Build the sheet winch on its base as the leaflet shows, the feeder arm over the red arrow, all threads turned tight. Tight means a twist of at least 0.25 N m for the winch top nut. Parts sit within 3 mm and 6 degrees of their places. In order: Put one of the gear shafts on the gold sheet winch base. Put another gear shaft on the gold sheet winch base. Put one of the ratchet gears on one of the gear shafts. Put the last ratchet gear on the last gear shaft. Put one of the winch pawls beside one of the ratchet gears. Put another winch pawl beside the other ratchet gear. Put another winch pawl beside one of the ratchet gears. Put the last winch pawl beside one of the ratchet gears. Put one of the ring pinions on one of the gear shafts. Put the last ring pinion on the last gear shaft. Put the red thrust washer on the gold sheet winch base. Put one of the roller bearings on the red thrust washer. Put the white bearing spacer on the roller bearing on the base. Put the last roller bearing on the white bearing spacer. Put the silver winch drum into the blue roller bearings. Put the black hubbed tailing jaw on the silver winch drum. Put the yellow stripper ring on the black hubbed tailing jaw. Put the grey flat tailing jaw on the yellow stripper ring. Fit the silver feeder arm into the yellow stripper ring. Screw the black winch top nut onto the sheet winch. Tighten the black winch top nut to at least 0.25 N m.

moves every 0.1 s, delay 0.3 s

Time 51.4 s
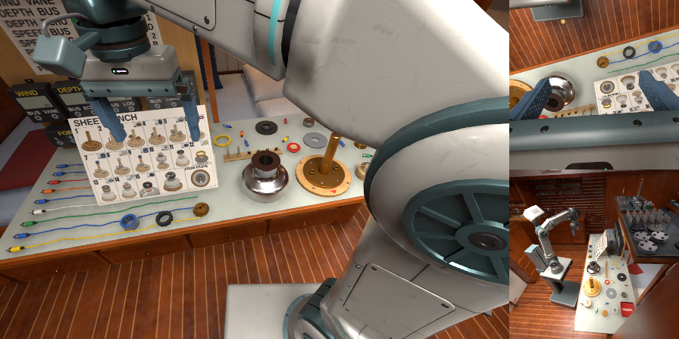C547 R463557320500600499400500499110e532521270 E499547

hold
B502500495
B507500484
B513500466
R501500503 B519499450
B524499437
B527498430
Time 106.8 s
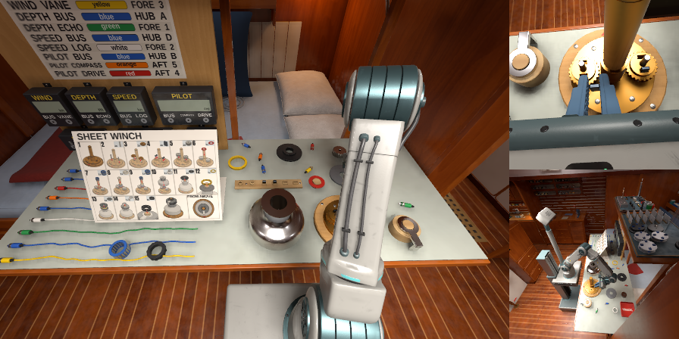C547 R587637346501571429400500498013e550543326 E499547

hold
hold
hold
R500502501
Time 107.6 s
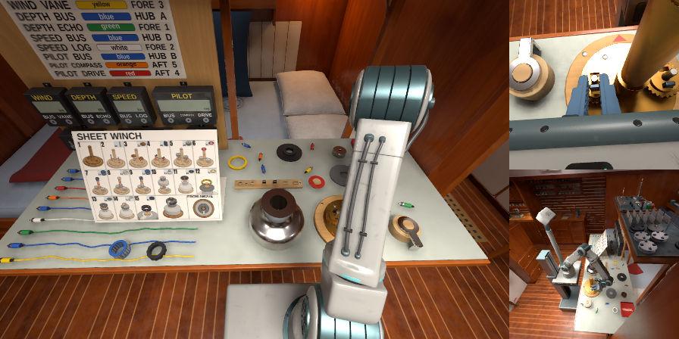C547 R591643340501571429400500498013e552544326 E499547

hold
hold
R500502500
R500503500
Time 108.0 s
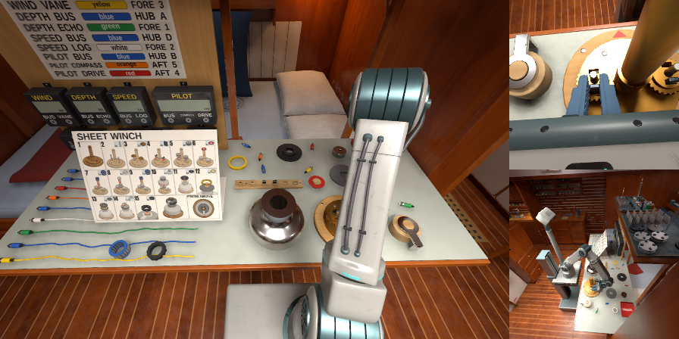C547 R591645340501571429400500499013e552545327 E499547

R500504500
R500503500
hold
hold
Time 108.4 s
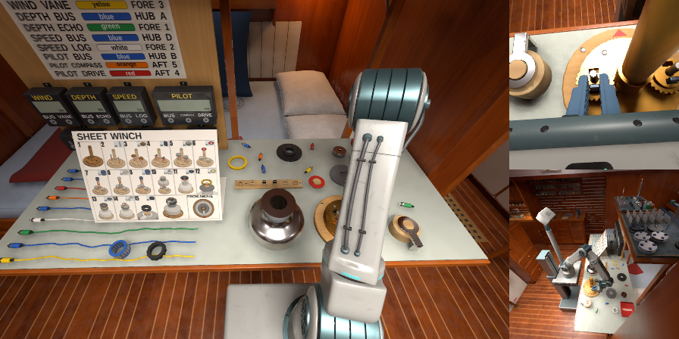C547 R591646340501571429400500499013e552545328 E499547

R500501500500500500511
hold
hold
hold
hold
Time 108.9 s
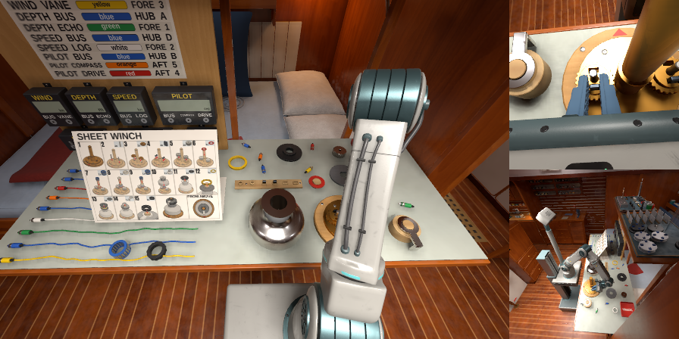C547 R591647341501571429400500499023e553546328 E499547

hold
R498490511
R493481522
R479483527
R466492526
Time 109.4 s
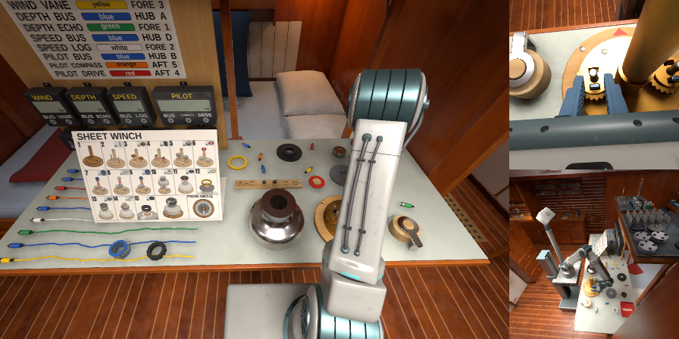C547 R591647341501570429400500499024e553546328 E499547

R457499524
R454502522
R453504521
R453505521
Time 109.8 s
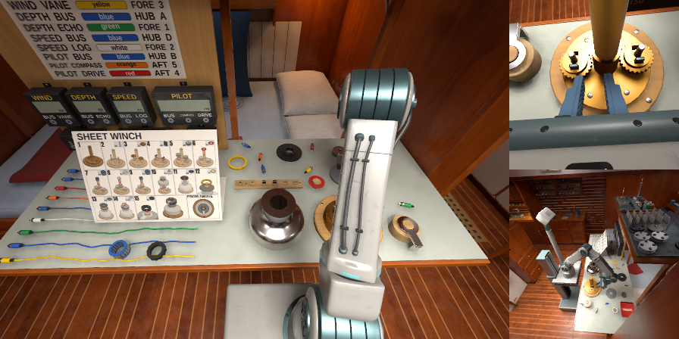C547 R581641352501571429400500499024e549546329 E499547

R453505521
R453504521
R452504520
R452505521
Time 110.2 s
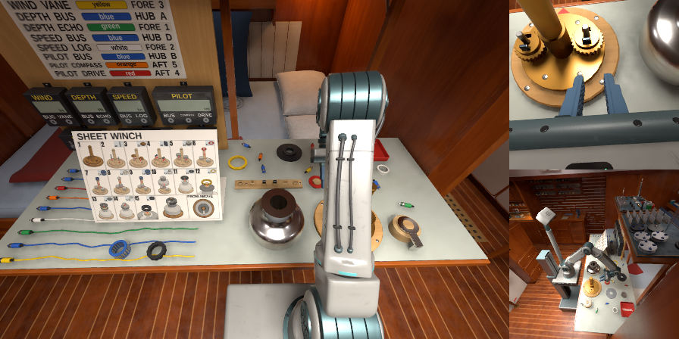C547 R563642360501571429400500499024e541549333 E499547

R453505521
R454504520
R456505519
R460507517500499501500
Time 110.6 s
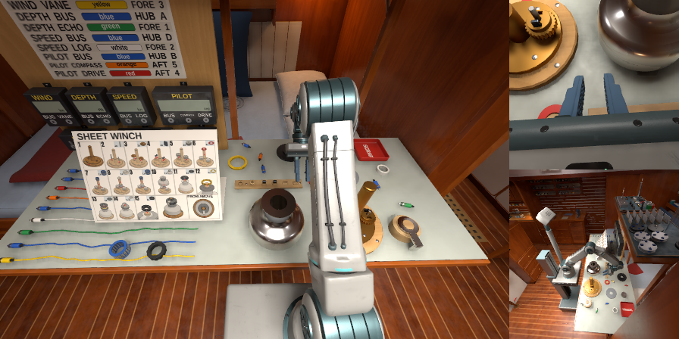C547 R541645370501571429400500498024e534554337 E499547

R472513512
R486517506
R496513502
hold
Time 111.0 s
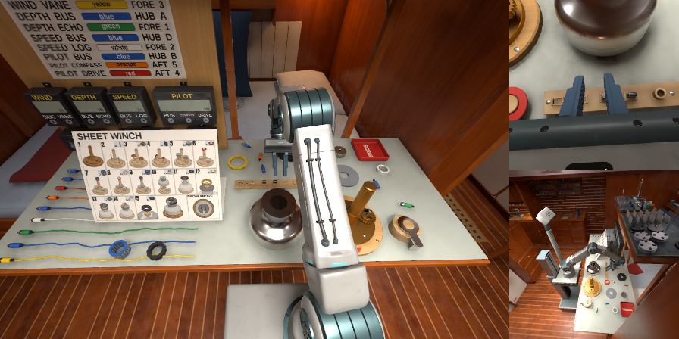C547 R523647377502570429400500497024e526561342 E499547

hold
hold
R500500500
R500501500
R500506500
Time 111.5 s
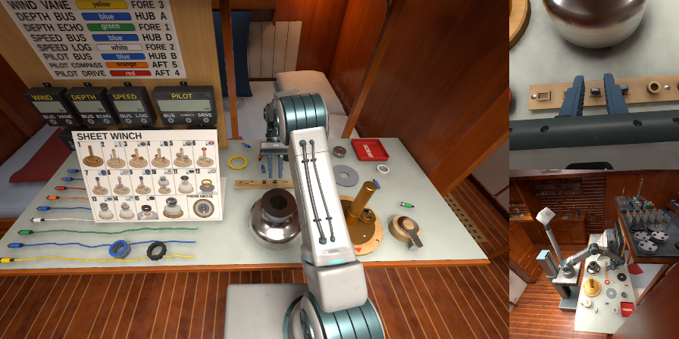C547 R521651378502571429400500498024e524564344 E499547

R500512500
R500513500
R500511500
R501507500
hold
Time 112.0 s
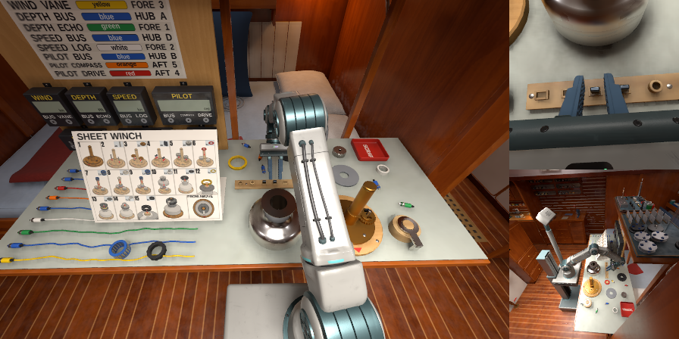C547 R521654378502571429400500498024e524566345 E499547

R500500500
hold
hold
hold
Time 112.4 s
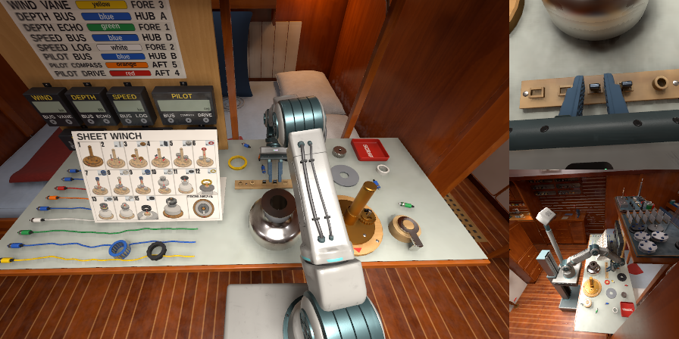C547 R521657378502571429400500498024e524567346 E499547

R500500500500500500485
hold
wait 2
R501496500
R501491500e497495496
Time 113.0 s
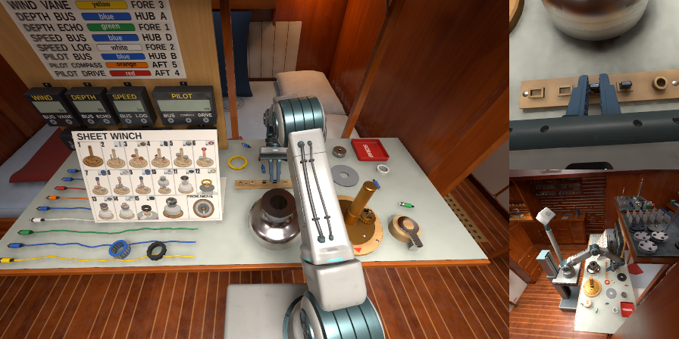C547 R521657378502571429400500498013e524567346 E499547

R501483499
R502475497
R511473489
R525478476
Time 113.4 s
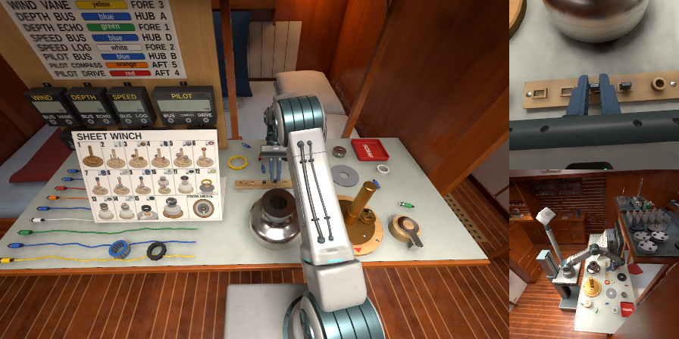C547 R521655378501571429400500498013e524566345 E499547

R534483465
R538486462
R539487462
R539487462
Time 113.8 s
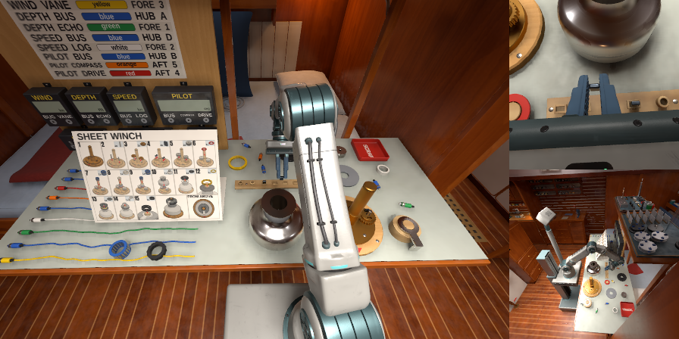C547 R528645371501571429400500498013e526558339 E499547

R539486461500499499500
R538486461
R538487462
R539487463
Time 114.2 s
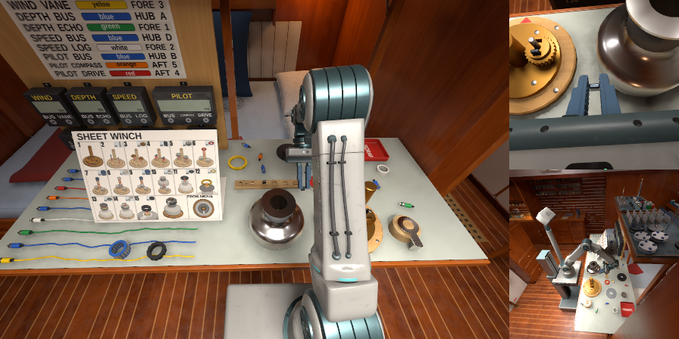C547 R544639355501571429400499498013e533545329 E499547

R535493467
R527505473
R517516483
R507523494
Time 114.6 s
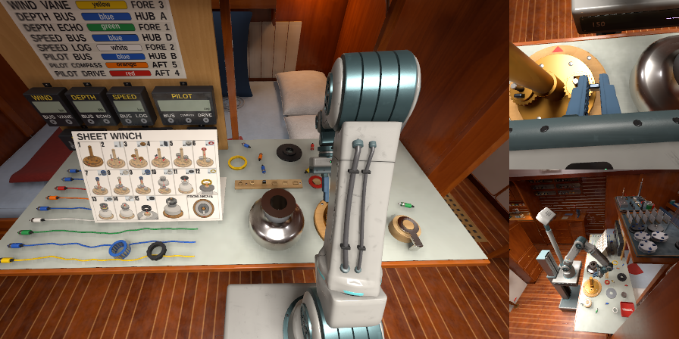C547 R560634340502571430400500497013e538536317 E499547

R502520499
R500511501
hold
hold
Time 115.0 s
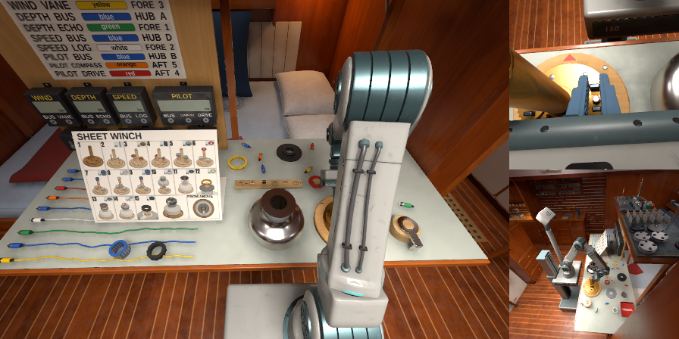C547 R566641333502570429400500497013e541536316 E499547

hold
R500502500
R500505500
R500507501
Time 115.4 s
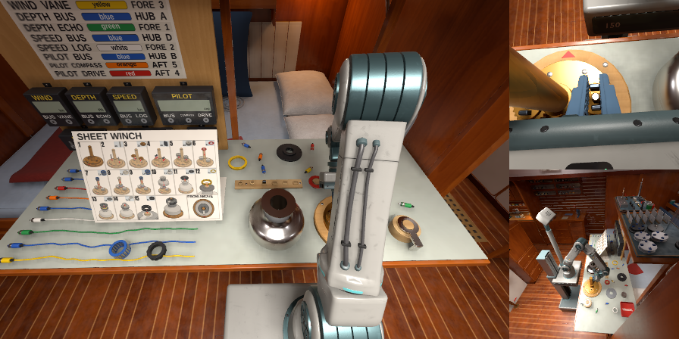C547 R566642334502571429400500497013e542537318 E499547

R500507501
R500505500
hold
hold
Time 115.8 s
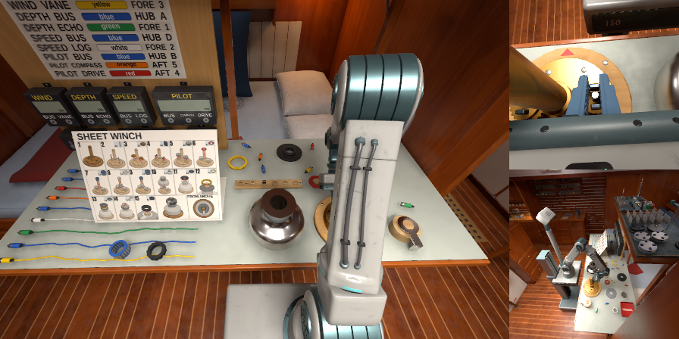C547 R566645334502571429400500497013e542538319 E499547

hold
R500501500
R500503500
R500503500
R500503500
hold
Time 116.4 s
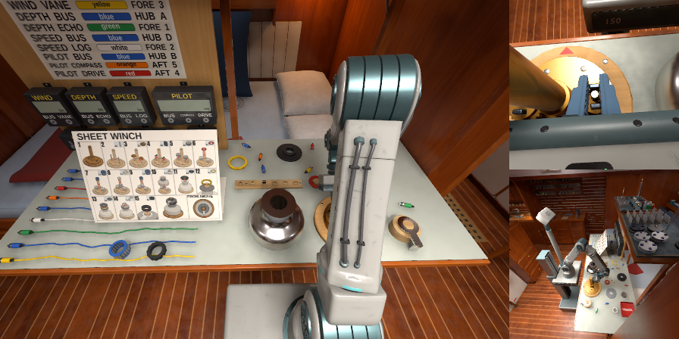C547 R566646334502571429400500497013e542538320 E499547

hold
hold
R500500500500500500510
R500500500500500500507
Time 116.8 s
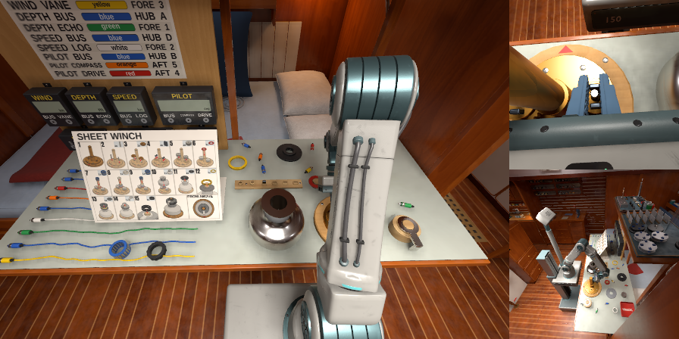C547 R566647334502571429400500497013e542539321 E499547

hold
hold
hold
hold
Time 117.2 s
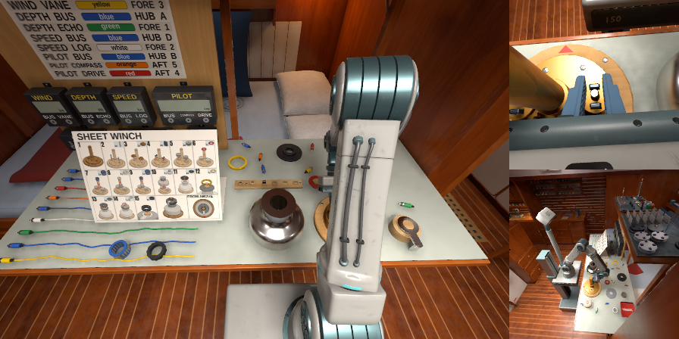C547 R566647334502571429400500497020e542539321 E499547

R498490512
R493481524
R481483531
R470492531
R461500531
R458504530
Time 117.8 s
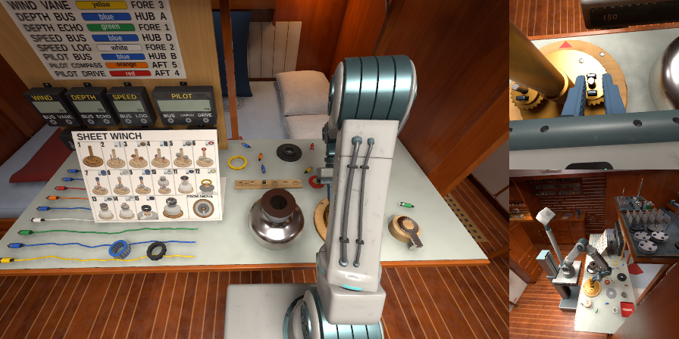C547 R564642340502571429400500497020e541539321 E499547

R456505530
R456505530
R457506529
R457506529500501501500
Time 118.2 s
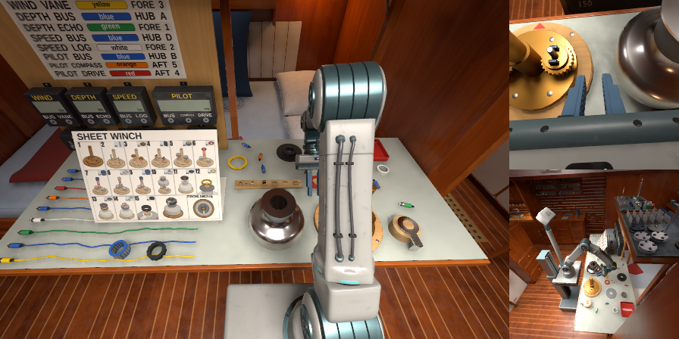C547 R548642353503571429400501497020e536543326 E499547

R457505529
R457505529
R459506527
R463508525
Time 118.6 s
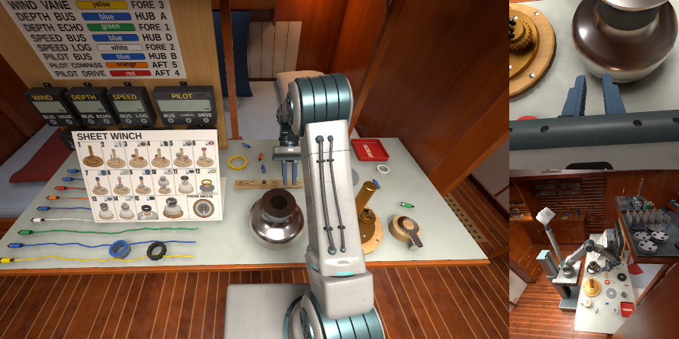C547 R529644366502571429400500497020e529551334 E499547

R475514517
R487518509
R496513503
hold
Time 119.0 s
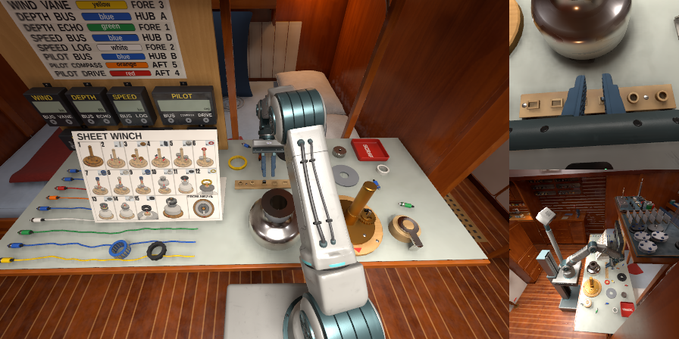C547 R513647377502571429400500497020e522561341 E499547

hold
hold
hold
hold
R500506500500500500504
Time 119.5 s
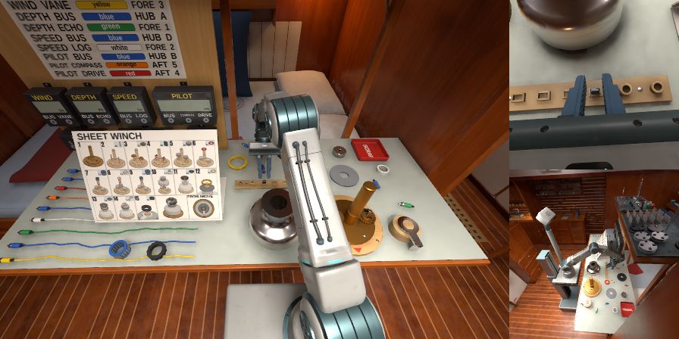C547 R511652378502571429400500498020e520565344 E499547

R500512500e496506503
R500514500e495507503
R500512500
R501507500
hold
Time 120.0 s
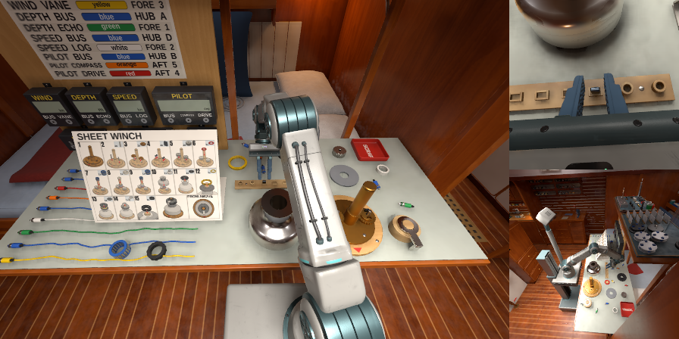C547 R511654378502571429400500498024e520567344 E499547

R500500500
hold
R500500499500500500485
hold
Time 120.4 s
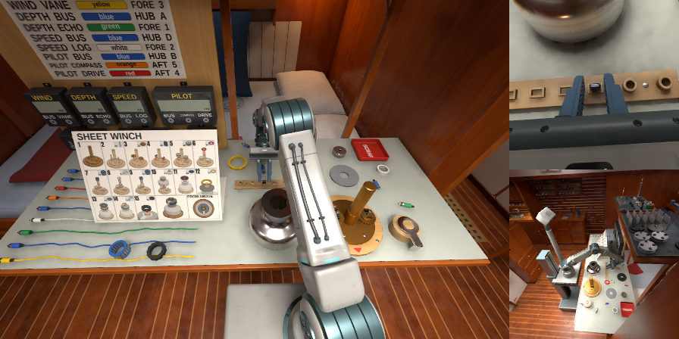C547 R511657378502571429400500498024e519568345 E499547

R500500500
hold
R500499500
R500493500
R501487500
R503478499
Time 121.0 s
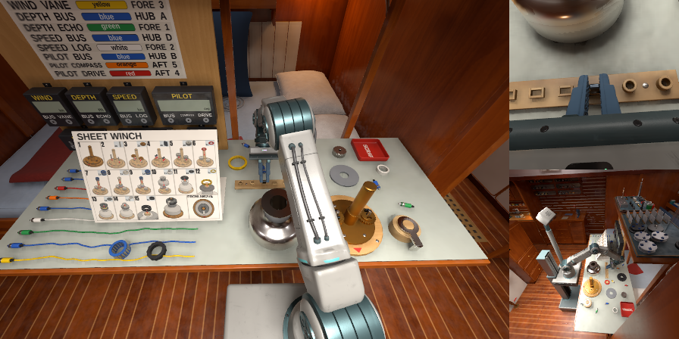C547 R511657378502571429400500498013e519568345 E499547

R508472497
R523471491
R539475485
R549478481
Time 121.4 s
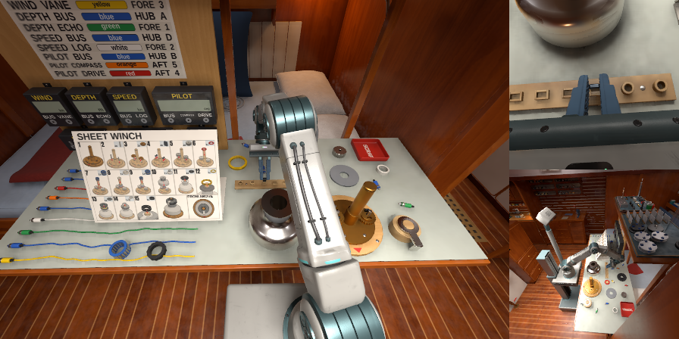C547 R512652378502571429400500498013e520565343 E499547

R550479481
R549480481
R549480481
R550480481
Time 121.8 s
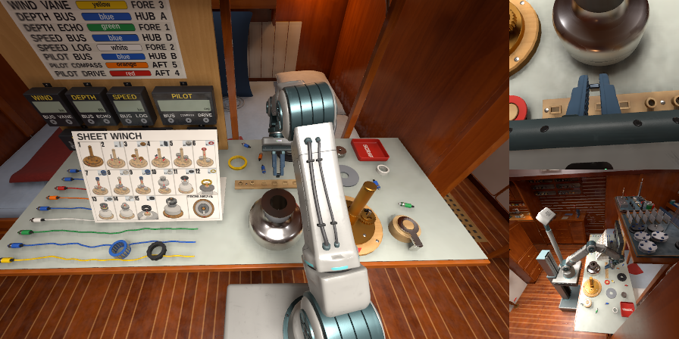C547 R525641373501571429400500498013e526555337 E499547

R550479482
R550480482
R550480481
R549480481
